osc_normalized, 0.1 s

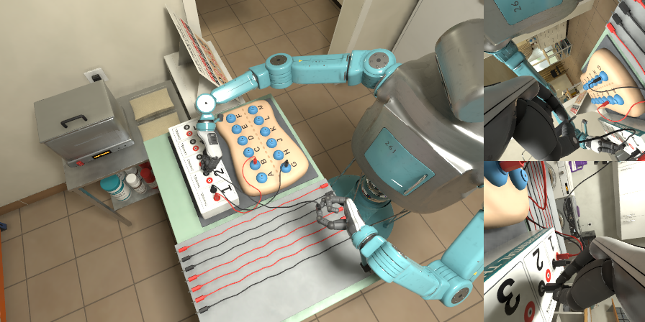R 648 -360 975, 58 16 -80, 0 98 20, 0, tips 11 36 124, 16 56 125, 7 45 63. L 468 -20 1104, 54 -76 -36, 83 55 6, 2, tips 18 -34 107, 19 -55 108, 7 -45 63. Base. Camera 757 87 1896, -22 -39 -89, -83 56 -3

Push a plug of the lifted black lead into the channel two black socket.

[0.000, 0.000, -0.019, 0.000, 0.000, 0.000, 1.00, 0.000, 0.000, 0.000, 0.000, 0.000, 0.000, 0.000, 0.000, 0.000, 0.000, 0.000, 0.000, 0.000, 0.000, 0.000, 1.00, 0.000, 0.000, 0.000, 0.000, 0.000, 0.000, 0.000, 0.000, 0.000, 0.000, 0.000, 0.000]
